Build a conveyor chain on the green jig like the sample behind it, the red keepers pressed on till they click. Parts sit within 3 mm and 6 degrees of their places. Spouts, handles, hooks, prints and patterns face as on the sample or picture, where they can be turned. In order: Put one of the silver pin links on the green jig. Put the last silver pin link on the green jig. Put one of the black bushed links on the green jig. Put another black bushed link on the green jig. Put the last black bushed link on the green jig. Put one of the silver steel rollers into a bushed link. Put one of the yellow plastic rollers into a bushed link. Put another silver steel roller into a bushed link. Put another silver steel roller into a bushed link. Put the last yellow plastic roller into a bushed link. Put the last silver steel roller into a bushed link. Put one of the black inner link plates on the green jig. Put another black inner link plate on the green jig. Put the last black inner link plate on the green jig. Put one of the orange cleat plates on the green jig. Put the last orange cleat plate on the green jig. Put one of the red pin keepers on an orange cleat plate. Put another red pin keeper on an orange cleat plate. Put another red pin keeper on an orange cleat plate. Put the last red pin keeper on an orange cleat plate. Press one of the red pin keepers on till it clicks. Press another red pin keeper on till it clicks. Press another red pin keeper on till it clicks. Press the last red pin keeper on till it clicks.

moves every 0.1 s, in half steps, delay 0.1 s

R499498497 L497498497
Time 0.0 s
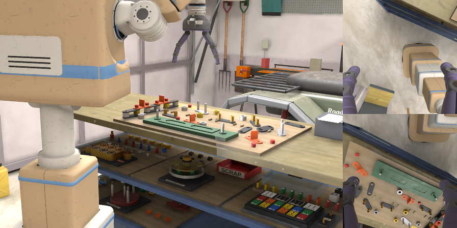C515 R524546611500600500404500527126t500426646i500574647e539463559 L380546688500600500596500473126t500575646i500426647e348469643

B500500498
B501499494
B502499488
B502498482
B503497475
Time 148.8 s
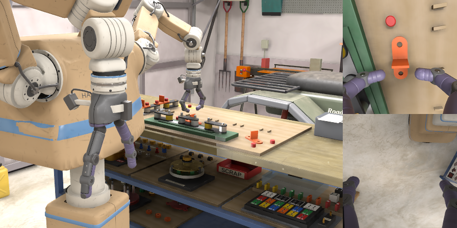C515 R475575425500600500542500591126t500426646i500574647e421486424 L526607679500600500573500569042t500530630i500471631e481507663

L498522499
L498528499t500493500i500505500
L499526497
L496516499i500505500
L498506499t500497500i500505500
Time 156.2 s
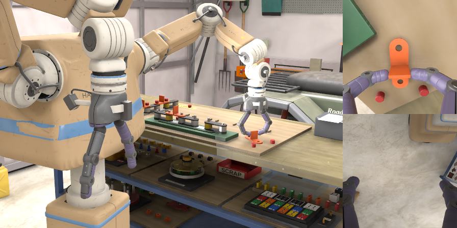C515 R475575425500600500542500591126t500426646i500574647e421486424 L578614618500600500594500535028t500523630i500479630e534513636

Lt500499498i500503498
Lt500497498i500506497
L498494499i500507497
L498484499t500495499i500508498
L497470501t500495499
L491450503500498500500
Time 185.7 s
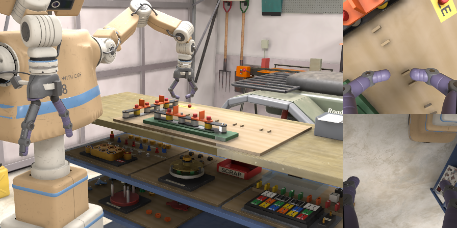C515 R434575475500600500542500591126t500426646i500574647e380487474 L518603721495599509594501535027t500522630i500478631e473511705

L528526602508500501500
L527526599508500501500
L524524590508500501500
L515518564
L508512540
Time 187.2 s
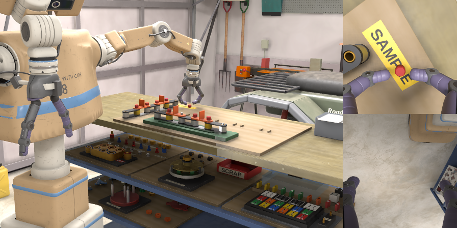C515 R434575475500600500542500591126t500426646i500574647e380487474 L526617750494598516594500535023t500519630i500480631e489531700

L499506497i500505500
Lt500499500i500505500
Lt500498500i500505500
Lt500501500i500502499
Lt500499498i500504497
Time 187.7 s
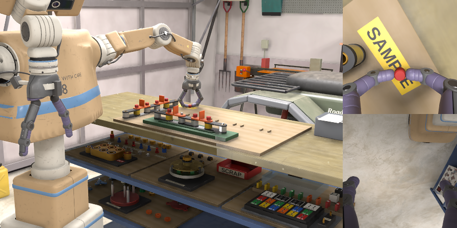C515 R434575475500600500542500591126t500426646i500574647e380487474 L526619750494599516594500535014t500516630i500485631e489531700

Lt500497497i500507495
L496494499i500506496
L496482499t500495498i500507497
L497468497
L496446486500498500500
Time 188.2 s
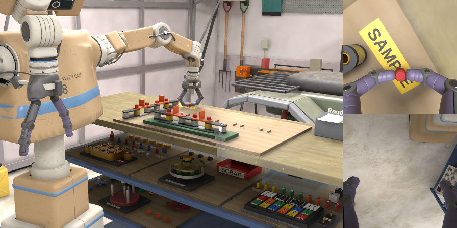C515 R434575475500600500542500591126t500426646i500574647e380487474 L526615750494599516594500535012t500515629i500487630e488530700

L493428470500496500500
L491418451500492500500
L487420431499488502500
L485434417499486502500
L484450407499486502500
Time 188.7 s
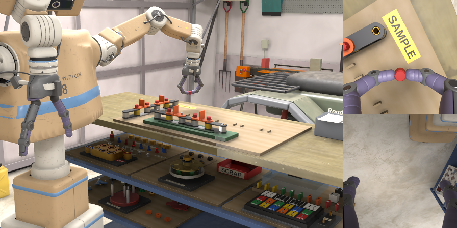C515 R434575475500600500542500591126t500426646i500574647e380487474 L525598736493599516591499542012t500515629i500487630e482512699

L483468398499484502500
L483484396499482502500
L484494394499482502500e490476491
L484498394497484501500e498480487
L485498392498484499500e504478480
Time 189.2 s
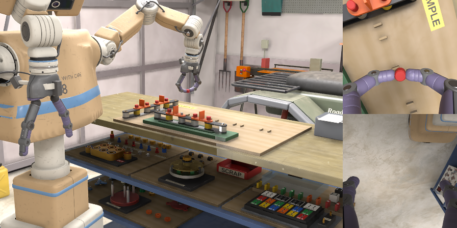C515 R434575475500600500542500591126t500426646i500574647e380486474 L521594709491598515584499555012t500515629i500487630e477504698

L484498394497482501500e511478474
L483498396497482501500e515484473
L482498393497482501500
L483498391497482501500
L485498392497482501500
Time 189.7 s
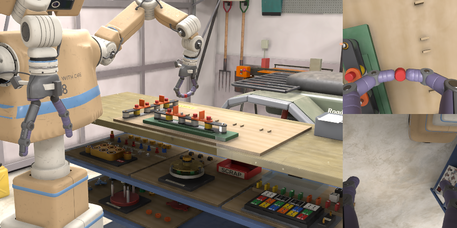C515 R434575475500600500542500591126t500426646i500574647e380486474 L517594678488598514573499568012t500515629i500487630e480500691

L485500396498484499500
L484502400498484499500e532502466
L485514415497486501500
L489526437496490501500
L493532464496494501500
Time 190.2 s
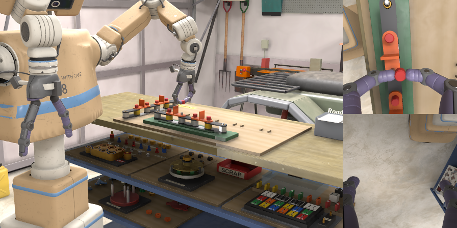C515 R434575475500600500542500591126t500426646i500574647e380486474 L514597658487598512565499576012t500515629i500487630e488500682

L497528484
L497516495
L498504499
hold
hold
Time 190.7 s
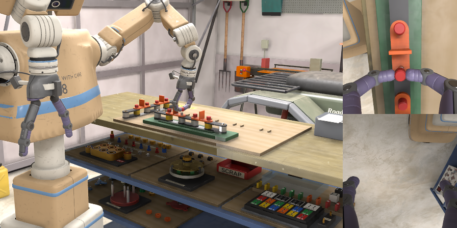C515 R434575475500600500542500591126t500426646i500574647e380486474 L514601656486598511564500577012t500515629i500487630e490502681

L497500501
L497504501
L497510501
L497514501
L497512501
L497506501
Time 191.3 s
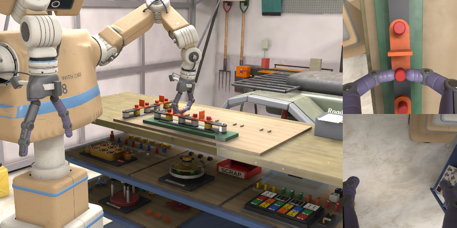C515 R434575475500600500542500591126t500426646i500574647e380486474 L514604656486598511564500577012t500515629i500487630e491504681

L497504501
hold
hold
L498496499t500497499i500505498
Lt500499500i500502500
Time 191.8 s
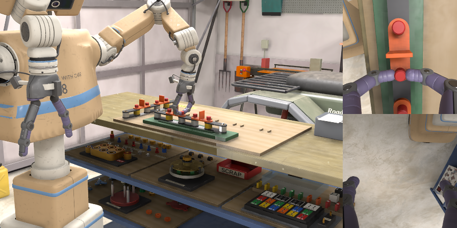C515 R434575475500600500542500591126t500426646i500574647e380486474 L514605657486598511564500577012t500515629i500487630e491504682

L498496499t500501500i500499500
L498494499t500503500i500497500
L497484501t500505500i500495500
L496472501t500506500i500493500
L492456504501500498500t500504500i500495500
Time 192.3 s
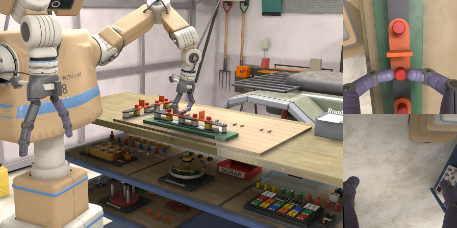C515 R434575475500600500542500591126t500426646i500574647e380486474 L514602656487599511564500577022t500520629i500482630e490503682

L486448510497500495500
L469458526492498491500
L454478538489498488500t500499501
L449500540488500486500t500499501
L455516534490502486500e442534568
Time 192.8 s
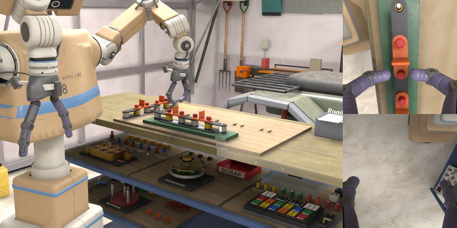C515 R434575475500600500542500591126t500426646i500574647e380486474 L507594662494600504563500577026t500522630i500479630e475505699

L470524520494500492500
L484522510497500497500t500495500i500505500
L493512502
L496500501
L497496501t500497500i500505500
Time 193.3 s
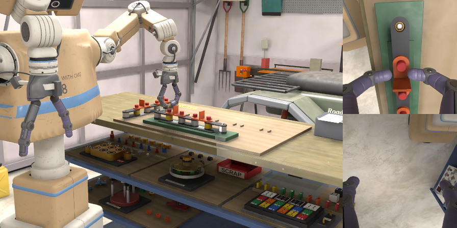C515 R434575475500600500542500591126t500426646i500574647e380486474 L502600666499600499564501577018t500517630i500483630e471509705

L497498501i500505500
Lt500497500
L498500499t500497500i500505500
Lt500496500i500505500
Lt500496499i500505500
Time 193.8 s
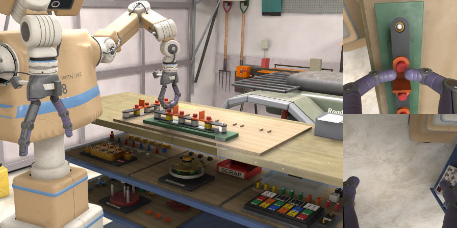C515 R434575475500600500542500591126t500426646i500574647e380486474 L502600666499600500564501577008t500513630i500489630e471510705

Lt500496500i500505500
Lt500496500i500505500
L497498501t500496500
L497508501t500496500
L498518499t500498498i500504497
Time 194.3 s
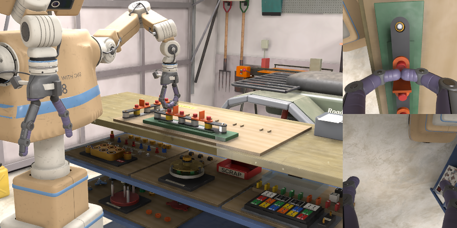C515 R434575475500600500542500591126t500426646i500574647e380486474 L502601666500600500564500577000t500508631i500494631e471510705

L498522499i500504497
L496524501t500495497i500510495
L495526503t500486492i500523485
L497526503500500500500t500479486i500532474
Lt500479485i500532472
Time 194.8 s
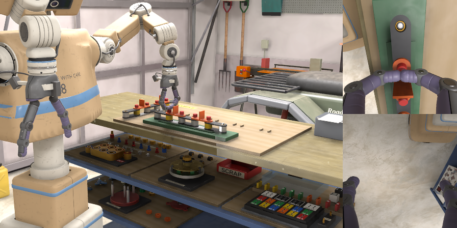C515 R434575474500600500542500591126t500426646i500574647e380486473 L502603666501600500564499577000t500506626i500495627e473511705

L499522504i500532473
L499510504i500532474
L499496504
L497484503i500532473
L497474501t500480483i500532470
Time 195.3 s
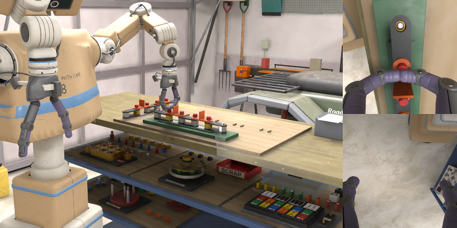C515 R434575475500600500542500591126t500426646i500574647e380486474 L502602666500600500564500577000t500506628i500496629e472511705

L504460495t500479482i500532469
L513454485
L530468472
L546486462
L546508462
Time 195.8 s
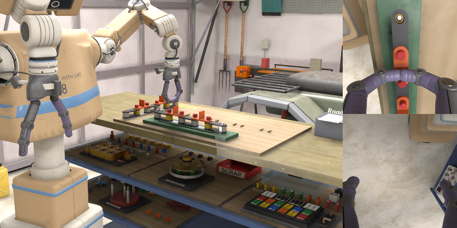C515 R434575475500600500542500591126t500426646i500574647e380486474 L507594662500600500564500577000t500506628i500496629e475503698

L537522470
L521526481t500482485i500529474
L507526492t500485488i500524479
L498522499t500489491i500520484
L497520501t500493494i500514489
